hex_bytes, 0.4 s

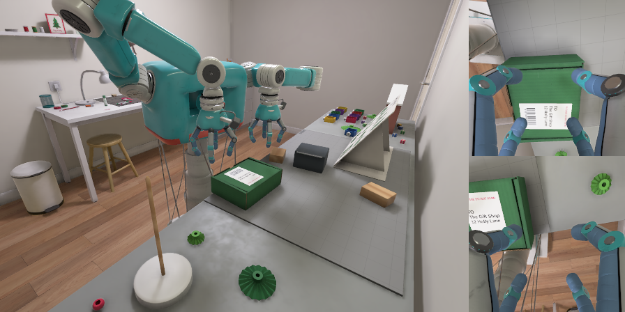R -54 271 596, 1 100 2, -100 1 3, 72, tips 0 -43 123, 43 0 123, 0 42 123, -43 0 123. L 118 295 765, 1 100 -1, 100 -1 2, 73, tips 0 43 123, 43 0 123, 0 -43 123, -43 0 123. Base. Camera 464, 1 43 90, 100 -2 0

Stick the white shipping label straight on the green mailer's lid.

80380B7F38038187FF6C7800800800800800800800800800800800800A609436978008008006C3800800800800800800800800800800800800800800800
